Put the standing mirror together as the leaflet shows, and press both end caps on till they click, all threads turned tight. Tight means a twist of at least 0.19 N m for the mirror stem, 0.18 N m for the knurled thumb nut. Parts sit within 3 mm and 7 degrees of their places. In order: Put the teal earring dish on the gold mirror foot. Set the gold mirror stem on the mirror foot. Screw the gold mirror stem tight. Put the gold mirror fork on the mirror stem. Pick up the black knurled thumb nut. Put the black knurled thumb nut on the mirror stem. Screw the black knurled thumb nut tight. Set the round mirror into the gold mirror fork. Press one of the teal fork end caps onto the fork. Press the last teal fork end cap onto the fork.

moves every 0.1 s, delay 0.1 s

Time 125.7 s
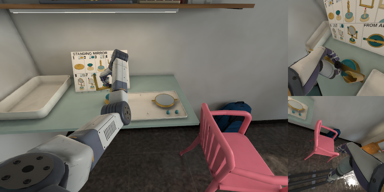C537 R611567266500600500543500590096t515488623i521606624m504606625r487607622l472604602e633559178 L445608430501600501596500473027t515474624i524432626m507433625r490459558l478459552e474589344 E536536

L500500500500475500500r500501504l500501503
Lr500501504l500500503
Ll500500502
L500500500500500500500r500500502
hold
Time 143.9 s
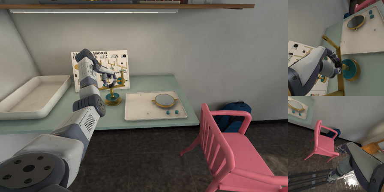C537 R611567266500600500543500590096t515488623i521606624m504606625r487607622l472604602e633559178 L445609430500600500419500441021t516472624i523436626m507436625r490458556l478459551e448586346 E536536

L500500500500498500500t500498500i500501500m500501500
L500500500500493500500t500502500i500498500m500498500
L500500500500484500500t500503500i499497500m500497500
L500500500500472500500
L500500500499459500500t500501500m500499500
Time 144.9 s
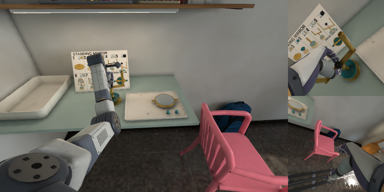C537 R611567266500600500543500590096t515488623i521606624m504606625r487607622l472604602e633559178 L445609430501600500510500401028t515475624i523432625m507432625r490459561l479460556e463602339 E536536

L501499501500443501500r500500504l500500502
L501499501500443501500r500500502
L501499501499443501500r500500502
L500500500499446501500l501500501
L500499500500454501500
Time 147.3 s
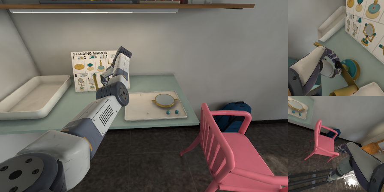C537 R611567266500600500543500590096t515488623i521606624m504606625r487607622l472604602e633559178 L445609430500600500600500508024t515474625i524435625m507435625r490460566l479461559e472573349 E536536

L501500500500510500500i500502501
L501500500500521500500t500493499i499500500m500502499r500500499
L501500500500533500500t501489498i499502499m500505499r500500497l500500498
L500501499500544500500t501493499m500504499
L500501499500550500500t500493499i500504499m500504499r500500497l500500497
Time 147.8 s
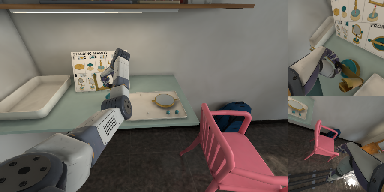C537 R611567266500600500543500590096t515488623i521606624m504606625r487607622l472604602e633559178 L445608430500600500598500479022t515473624i523436626m506436625r490460565l479460559e475586345 E536536

L500501500500553500500t499493498m500505498r500500497
L500501500500554500500t499491497i499505498r500500497l501499498
L500500500500554500500t499490497m500506498r500500497l501499498
L500500500500554500500r500500497l500499498
L500500500501554500500l500500498
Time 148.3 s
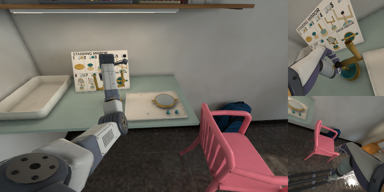C537 R611567266500600500543500590096t515488623i521606624m504606625r487607622l472604602e633559178 L446609430500600499537499407021t516472624i523436625m506436625r490460560l479460555e471601338 E536536

L500500500501554500500r500499497l500500498
L499500500500554499500
L499500500499554499500t498490498l500499498
L500500500500554499500
L500500500500551499500r500499499
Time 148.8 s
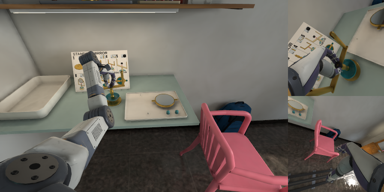C537 R611567266500600500543500590096t515488623i521606624m504606625r487607622l472604602e633559178 L446609430499600500447500415021t516472624i523436625m506437625r490459557l478459552e456597342 E536536

L499500500500533499500
L499500499500513499500
Lr500498499
hold
hold
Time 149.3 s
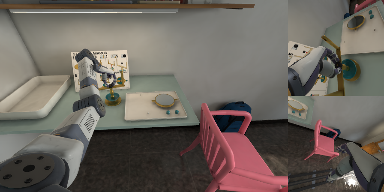C537 R611567266500600500543500590096t515488623i521606624m504606625r487607622l472604602e633559178 L445609429500600501419501441021t515472624i523436625m506437625r490457556l478458551e448586345 E536536

L500500500499498500500t499495499i500502500m500503499r499500500
L500500500499495500500t500501500i500501500m500501500r500501500
L500500500500486500500t500502500i500498500m500498500
L500500500500475500500t500503500i500497500m500497500e517524492
L500501500500461500500
L500501500500450500500
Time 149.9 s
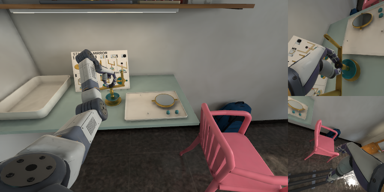C537 R611567266500600500543500590096t515488623i521606624m504606625r487607622l472604602e633559178 L446608430500600500431500427026t515474625i524434625m506434626r490458556l478458551e451591344 E536536

L501500500500445500500m500498500r500501503l500501501
L501500500500442500500l501502505e534517489
L501500500499443501500t500499500r500501507l500501504
L501500500499442501500i500499500l500501503
L501499501500443501500r500501503l500500502
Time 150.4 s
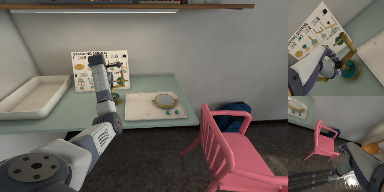C537 R611567266500600500543500590096t515488623i521606624m504606625r487607622l472604602e633559178 L445609429501600500516500401029t515475625i524433625m506431626r490459560l478460555e466603338 E536536

L501499501500443501500r500500502
L500500501499443501500r500500502l501500502
L500500501499444501500
L500499500499452501500r500500502l500500502
L500498500500461501500
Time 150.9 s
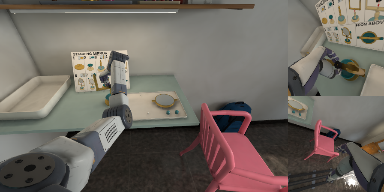C537 R611567266500600500543500590096t515488623i521606624m504606625r487607622l472604602e633559178 L446609430501600500591499459028t515475625i524432625m506431626r490459565l479461558e475592342 E536536

L500499500500465501500
L499499500500474501500
Ll501501501
hold
hold
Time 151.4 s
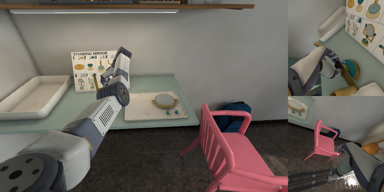C537 R611567266500600500543500590096t515488623i521606624m504606625r487607622l472604602e633559178 L445609430500600501600500509028t515475625i524432625m506431626r490460566l479461559e472573349 E536536

L501500500499500499500t500494500i500505500m500506500
L500501500499501499500
Lt500494500i500505500m500506500
L500501500500503500500t500497499i500501500m500502499
L501501500500506500500t500492497i499502499m500502498r500500499l500499499
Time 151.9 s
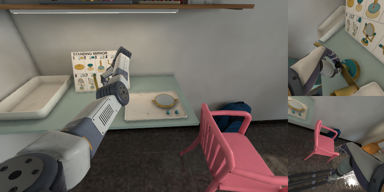C537 R611567266500600500543500590096t515488623i521606624m504606625r487607622l472604602e633559178 L445609430500600500600500508022t515473625i524436626m506436626r490460566l479461560e472573349 E536536

L501501500500510500500t501487496i499504498m500504497r500500497l500500497
L500501500500521500500m500505498
L500500500500533500500i499505499r500500497l501500497
L500500500500544500500t500489497m500506498r499500497
L500500500501550500500l501499498
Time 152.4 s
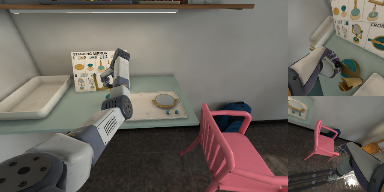C537 R611567266500600500543500590096t515488623i521606624m504606625r487607622l472604602e633559178 L446609430501600499598499479021t516471624i523435625m506435625r491460563l479461557e475585345 E536536

L500500500501554500500r500500497l500500498
L500500500500554500500
L500500500500554500500r500499497l500500498
L500500500500554500500
L500500500501554499500
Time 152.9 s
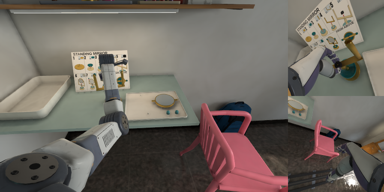C537 R611567266500600500543500590096t515488623i521606624m504606625r487607622l472604602e633559178 L446609429500600499536499407021t516471624i523435625m506436625r490459558l479461553e472601338 E536536

L500500500501554499500r500499498l500499499
L500500500500554499500
L501500501500554499500
L501500501500554499500t499489497m500505498r499499499l500499499
L501500500501551499500
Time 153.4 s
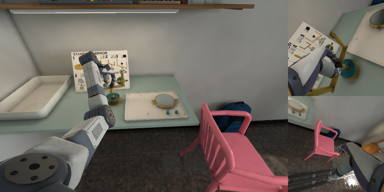C537 R611567266500600500543500590096t515488623i521606624m504606625r487607622l472604602e633559178 L446609430500600499447499415021t516472624i523436625m506436625r490458557l478459552e457596342 E536536

L500500499501533499500
L500500500501514499500
hold
hold
hold
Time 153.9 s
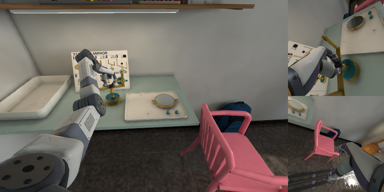C537 R611567266500600500543500590096t515488623i521606624m504606625r487607622l472604602e633559178 L446609430501600500419501442021t515471624i523436625m506436625r490458556l478459551e448585346 E536536

L501500500500498500500t500494498i500502499m500502499
L501500500500495500500t499500500i500501500m500501500
L501500500500485500500t500502500i500498500m500498500
L500500500499474500500t500502500i500497500m500497500
L500501500499461500500e526531488
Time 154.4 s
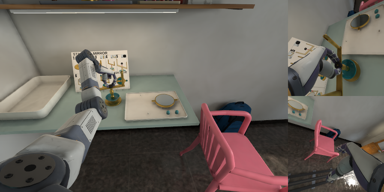C537 R611567266500600500543500590096t515488623i521606624m504606625r487607622l472604602e633559178 L446609430501600500427501431025t514474624i523435625m506434625r490458556l478459551e450588345 E536536

L500501501499450501500
L501501500499445501500
L501500500500443501500i500499500r500502502l500501502
L500499500500443501500
L500499500500442501500r500502503l501501503
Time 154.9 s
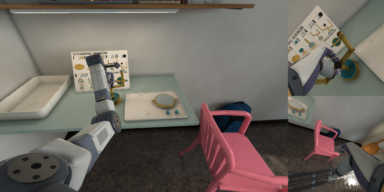C537 R611567266500600500543500590096t515488623i521606624m504606625r487607622l472604602e633559178 L446609430501600500506499400027t514474624i523432625m506433625r490459557l478459552e463601339 E536536

L500499501499442501500m500499500r500500505l501501504
L501500501499443501500r500500505
L500499501499443501500r500501503l500500503
L500499500499444502500r500500502
L499499500499453502500t501500500r500500502l500500502
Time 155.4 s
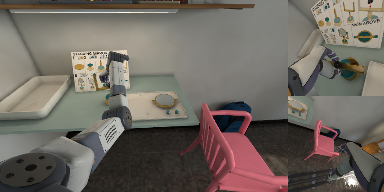C537 R611567266500600500543500590096t515488623i521606624m504606625r487607622l472604602e633559178 L446609430502600500587498450028t514475624i523432625m506432625r490460563l478460557e475596341 E536536

L499499500499462502500
L500500500500466501500r500500502
L500499500500474500500l501500501
L500499500500486500500
hold
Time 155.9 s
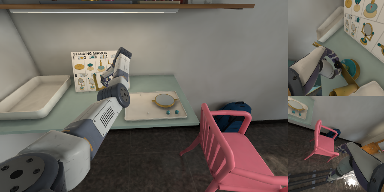C537 R611567266500600500543500590096t515488623i521606624m504606625r487607622l472604602e633559178 L446609430500600500600500507028t515475624i523432625m506432625r490460566l479461559e473575348 E536536

hold
hold
L500501500t500496500i500504500m500505500
L500501499500501500500
L500501499500502500500t500496500i500504500m500505500
L500500500500503500500t500501500m500499500
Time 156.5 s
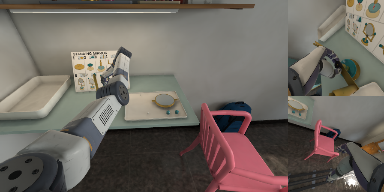C537 R611567266500600500543500590096t515488623i521606624m504606625r487607622l472604602e633559178 L446609430500600500600500508023t515473624i523435625m506435626r490460566l479460559e472573349 E536536

L500500500500506500500t500489497i499505499m500505498r500500499l500500499
L500501500500510500500t502476492i499510496m499511495r500500497l500500497
L500501500500521500500t503468487i498515494m499515493
L500500500500533500500r500500497l501500497
L500500500500543500500t502470488m500514494r500500497
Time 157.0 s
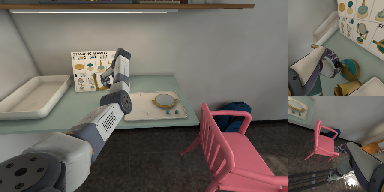C537 R611567266500600500543500590096t515488623i521606624m504606625r487607622l472604602e633559178 L446609430501600500599499486019t516470624i524436625m506436625r490460563l479460557e474581347 E536536

L499500500501548500500l501499498
L500500500501551500500r500500497l500499498
L500500500500550500500
L500500500500551500500r500499497l500500498
L499500500500551500500
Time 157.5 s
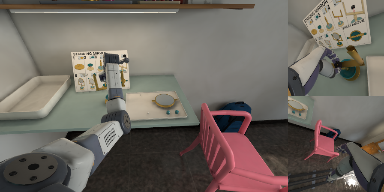C537 R611567266500600500543500590096t515488623i521606624m504606625r487607622l472604602e633559178 L446609430501600499557499418019t515470624i524436625m506436625r490460559l479459554e474600339 E536536

L500500500501551500500r500499498l500499498
L500500500501547500500
L500500501501535499500
L500500501500521499500r500499499
L501499500500513500500
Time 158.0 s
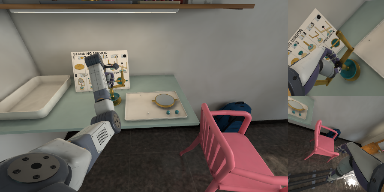C537 R611567266500600500543500590096t515488623i521606624m504606625r487607622l472604602e633559178 L446609430500600500486500401019t517470624i524436625m506437625r490459557l478458551e463601339 E536536

L501499500500510500500
L501500500500510499500t500470488i498515495r500498499
L501500500500510499500
L501500500500510500500
L501500500500510500500
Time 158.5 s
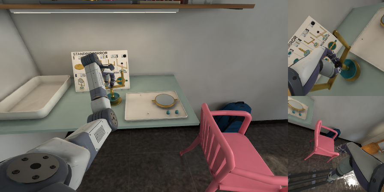C537 R611567266500600500543500590096t515488623i521606624m504606625r487607622l472604602e633559178 L446609430500600500469500405019t517470624i524436625m506437625r490457556l478458551e460599340 E536536

L501500500500510500500
L501500500500511500500
L501500500500511500500
L501500500500510499500e497492504
L501500500500510499500
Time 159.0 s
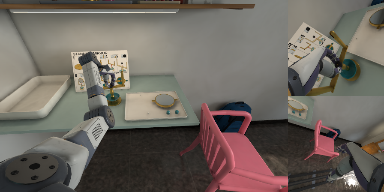C537 R611567266500600500543500590096t515488623i521606624m504606625r487607622l472604602e633559178 L445609430500600500453500412019t518470624i524436625m506437625r490457556l478458551e457597341 E536536

L501500500500511500500t497470488
L501500500500511500500
L501500500500511500500
L501500499500511500500
L501500499500511500500
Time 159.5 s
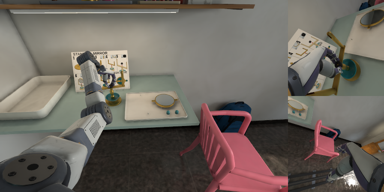C537 R611567266500600500543500590096t515488623i521606624m504606625r487607622l472604602e633559178 L445609430500600500440501420019t518470624i524436625m506437625r490457556l478458551e454593343 E536536

L501500499499510500500
L501500500499510500500t495470488
L501500499500511500500
L501500499500511500500
L501500499500511500500
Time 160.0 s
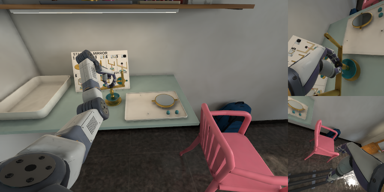C537 R611567266500600500543500590096t515488623i521606624m504606625r487607622l472604602e633559178 L445609430500600500427500432019t518470624i523436625m506437625r490457556l478458551e451589345 E536536

L501500499500510499500
L500500499500507500500
Lt493470488
hold
hold
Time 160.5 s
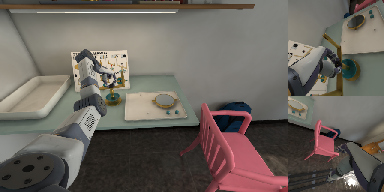C537 R611567266500600500543500590096t515488623i521606624m504606625r487607622l472604602e633559178 L445609430500600500419500441019t518470624i523435625m506437625r490457556l478458551e449585346 E536536

L500500499t496485495i499508498m500507498
Lt501500500i500501500m500501500
Lt500502500i500498500m500498500
Lt499504500i500496500m500496500
Lt499504500m500496500
hold
Li500500499
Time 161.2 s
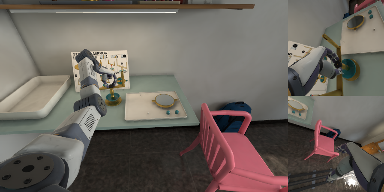C537 R611567266500600500543500590096t515488623i521606624m504606625r487607622l472604602e633559178 L446609429500600500419500442027t519474624i523431625m505433625r490457556l478458551e449585346 E536536

Lt498501500i500501500m501499500r500502504l500501501
Lt497501500i501500500m501498500l501502505
Li500499500r500502507l500501504
Lr500500504l500501503
Lt499500500r500500502l500500502
Lr500500502
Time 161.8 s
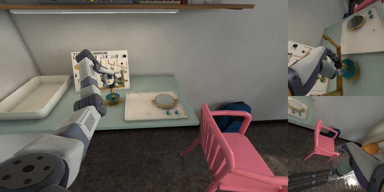C537 R611567266500600500543500590096t515488623i521606624m504606625r487607622l472604602e633559178 L445609429500600500419500442031t516476624i524431625m506430625r490459562l478460555e449585346 E536536

L500498500t499507500i500494500m500494500l500500502
L500491500t500518500i500482500m500482500r500500502
L500483500t500521500i500480500m500479500r500500502l500500502
L500477500
L500473500i500494500r500501501l501500501
L500462500
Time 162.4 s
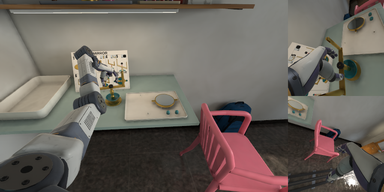C537 R611567266500600500543500590096t515488623i521606624m504606625r487607622l472604602e633559178 L446604430500600500419500442071t515496624i524410625m506409625r490459565l478460559e449583347 E536536

L502451500
L513451499500499500500
L527460498500498500500
L546476497500497500500
L559490497500496500500e540511499
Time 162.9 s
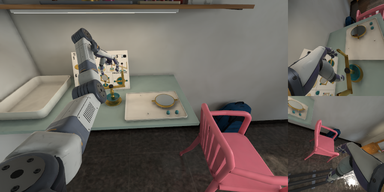C536 R611567266500600500543500590096t515488623i521606624m504606625r487607622l472604602e633559178 L449585429500600500419500441076t515499624i524408625m506408625r490460566l479460559e452571350 E536536

L567499496499495500500e545515496
L567500496499495500500e543512494
L568499496500494500500e543510492
L567500495500495499500
L568500495500495499500
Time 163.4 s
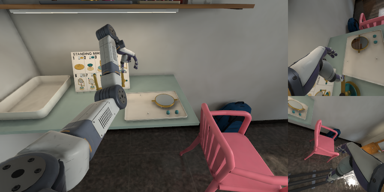C537 R611567266500600500543500590096t515488623i521606624m504606625r487607622l472604602e633559178 L482580428500600500425500434076t515499624i524408625m506408625r490460566l479460559e472576348 E536536

L567501496500495500500
L564506496500495500500
L558515496500495500500
L546531497500496500500
L537547498500497500500
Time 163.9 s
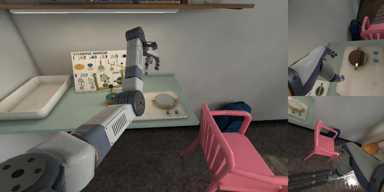C537 R611567266500600500543500590096t515488623i521606624m504606625r487607622l472604602e633559179 L514582426500600500431500428076t515499624i524408625m506408625r490460566l479460559e489578343 E536536

L528558499
L526562499501498499500
L525563498501498500500
L524560498500498500500
L520550498
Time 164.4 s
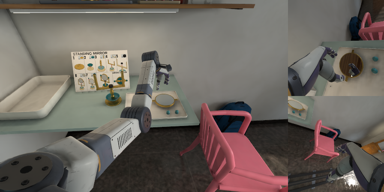C537 R611567266500600500543500590096t515488623i521606624m504606625r487607622l472604602e633559178 L530610425500600500434500425076t515499624i524408625m506408625r490460566l479460559e494592336 E536536

L514536499501499500500
L508519499501499500500
hold
L500500500
hold
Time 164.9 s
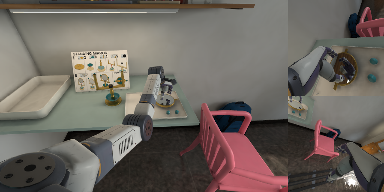C537 R611567266500600500543500590096t515488623i521606624m504606625r487607622l472604602e633559178 L536626425500600500435500424076t515499624i524408625m506408625r490460566l479460559e495597332 E536536

hold
Lt500501500i500498500
Lt500510499i500488496m500493498r499500506l500501501
Lt500523494i499477491m499485496r498491529l500500517
Lt501529488i498469484m498470487r495457547l497481540
Lt500525485i497478488m498470485r498425535l492439538
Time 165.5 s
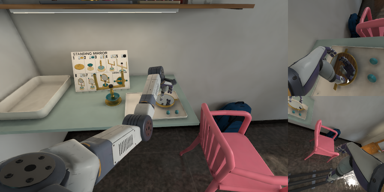C537 R611567266500600500543500590096t515488623i521606624m504606625r487607622l472604602e633559178 L536626425500600500435500424096t515510623i523396621m506400623r490460577l479462564e495597332 E536536

Lt499515488i498485491r500426509l490420508
Lt499506494m499491494l492440486
Lt500503497i500497498l499474483
Lr500490495l501492492
L500505501l501496496
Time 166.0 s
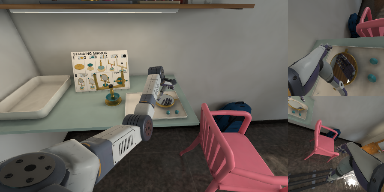C537 R611567266500600500543500590096t515488623i521606624m504606625r487607622l472604602e633559178 L536626425500600500435500424096t515535607i521370607m504370608r488376608l468380589e495597332 E536536

L500514502
L500520502l500498498
L500521501
L500518501
L500516500
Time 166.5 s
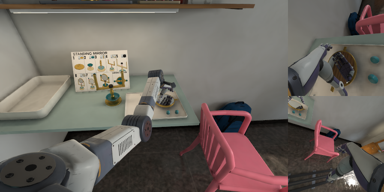C537 R611567266500600500543500590096t515488623i521606624m504606625r487607622l472604602e633559178 L536632425500600500435500424096t515536607i521370607m504370608r488369605l469375584e494598332 E536536

L500512500
L500507499
hold
hold
hold
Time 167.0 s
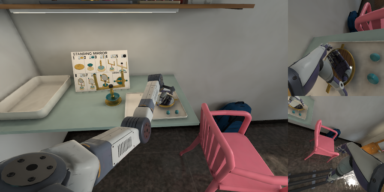C537 R611567266500600500543500590096t515488623i521606624m504606625r487607622l472604602e633559178 L536637425500600500435500424096t515536607i521370607m504370608r488369605l469375584e494600332 E536536

hold
Lt500496504i500506505m500505505r500506505l501504505
Lt500495505
Li500506505m500505504r500506505l502505505
Lt500497502i500506504m500505504r500506504l501505505
Lt500497502i500506504m500505504r500506504l501504504
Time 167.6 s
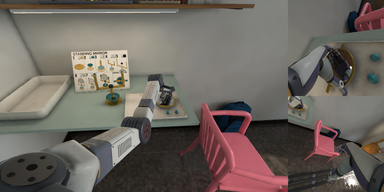C537 R611567266500600500543500590096t515488623i521606624m504606625r487607622l472604602e633559178 L536637425500600500435500424096t515532611i521377613m504375613r488376610l471381590e494600332 E536536

Lt500497502i500505504m500505504r499506504
Lt500497502i500499500m500505504r499505503l500503503
Lt500502499m500505504r500504503l500504504
L500501500t500496502i500505502m500502500r500503503l500505504
Lt500489505i500510504m500503499
